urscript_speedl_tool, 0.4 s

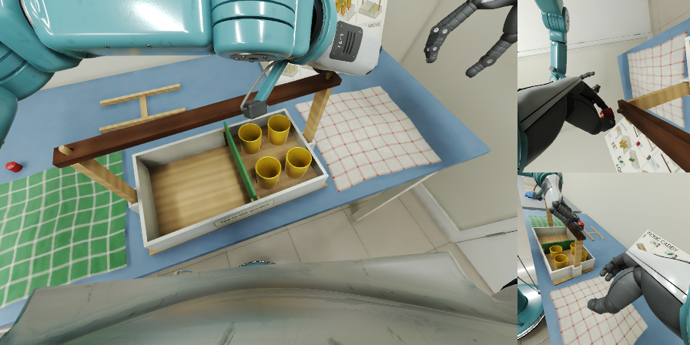R 348 226 346, -25 91 -34, -81 0 58, 52, tips 15 13 124, 21 80 125, 4 80 125. L 124 207 320, 14 59 80, -99 1 16, 9, tips 15 -31 124, 15 -64 125, 7 -45 64. Base. Camera 492, 0 88 47, 100 0 0

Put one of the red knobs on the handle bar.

speedl(in_tool([0.000, 0.000, 0.000, 0.00, 0.00, 0.00]), a=5) # right
rq_move(117) # right
set_thumb([0.000, 0.000, 0.000]) # right
set_index([0.000, 0.000, 0.000]) # right
set_middle([0.000, 0.000, 0.000]) # right
speedl(in_tool([0.010, 0.001, 0.007, 0.00, 0.00, 0.00]), a=5) # left
rq_move(255) # left
set_thumb([0.000, 0.000, 0.000]) # left
set_index([0.000, 0.000, 0.000]) # left
set_middle([0.000, 0.000, 0.000]) # left
set_base([0.000, 0.000, 0.000])
